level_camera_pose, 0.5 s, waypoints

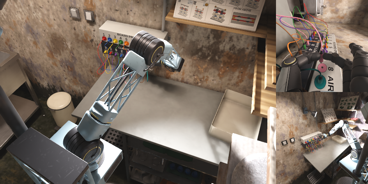R -1 893 1233, -79 13 60, -13 -99 4, 5, tips 0 -17 157, 30 95 176, 0 11 159, -30 95 176. Base. Camera 1239, -1 72 70, 100 2 0
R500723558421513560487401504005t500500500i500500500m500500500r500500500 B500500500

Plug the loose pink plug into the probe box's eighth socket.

R502721565421513560487401504000t500516490m500472480
